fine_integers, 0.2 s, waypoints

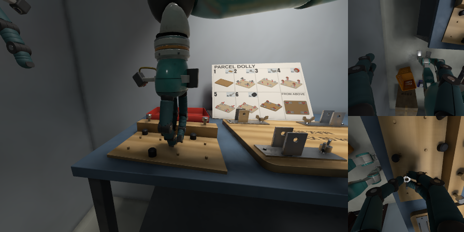R 417 42 50, 6 -1 -100, 98 -18 6, 6, tips 0 -13 145, 12 11 146, -12 9 147. L 369 362 199, 0 1 -100, 0 -100 -1, 126, tips 0 75 145, 12 -74 147, -12 -74 147. Base. Camera 191 12 155, 96 12 -25, 13 -99 0
41744,4174,5048,23765,19833,632,562,0,-1286,14512,1152,1086,14630,-1152,886,14669,36852,36163,19876,-31348,2,-50,12610,0,7513,14545,1152,-7402,14656,-1152,-7402,14656,0,0,0

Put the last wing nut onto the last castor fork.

41808,551,8148,23934,19622,626,0,0,-426,14237,1152,550,14448,-1151,250,14451,36802,36151,19902,-31346,-3,-58,12610,0,7513,14545,1151,-7402,14657,-1151,-7402,14656,10,-17,0
